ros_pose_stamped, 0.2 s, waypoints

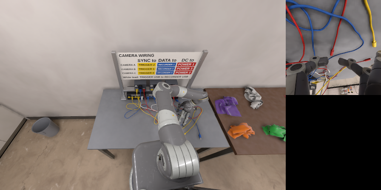R 470 -262 48, 0 51 -86, -97 22 13, 26, tips 0 -26 158, 30 125 157, 0 24 160, -30 125 157. Base. Camera 15 145 984, 61 -9 -79, -14 -99 0
pose: {position: {x: 0.4697, y: -0.2624, z: 0.0481}, orientation: {x: -0.590, y: 0.762, z: 0.209, w: 0.164}}
gripper: {position: 0.0264}
thumb: {thumb_x: 0.0000, thumb_y: -0.0260, thumb_z: 0.1580}
index: {index_x: 0.0303, index_y: 0.1249, index_z: 0.1568}
middle: {middle_x: 0.0000, middle_y: 0.0237, middle_z: 0.1600}
ring: {ring_x: -0.0303, ring_y: 0.1249, ring_z: 0.1568}
base: {forward: 0.0000, left: 0.0000, turn_left: 0.000}

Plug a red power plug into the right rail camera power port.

pose: {position: {x: 0.4689, y: -0.2573, z: 0.0370}, orientation: {x: -0.560, y: 0.785, z: 0.202, w: 0.172}}
gripper: {position: 0.0166}
thumb: {thumb_x: 0.0000, thumb_y: -0.0210, thumb_z: 0.1580}
index: {index_x: 0.0303, index_y: 0.1248, index_z: 0.1569}
middle: {middle_x: 0.0000, middle_y: 0.0187, middle_z: 0.1601}
ring: {ring_x: -0.0303, ring_y: 0.1244, ring_z: 0.1564}
base: {forward: 0.0003, left: 0.0000, turn_left: 0.000}
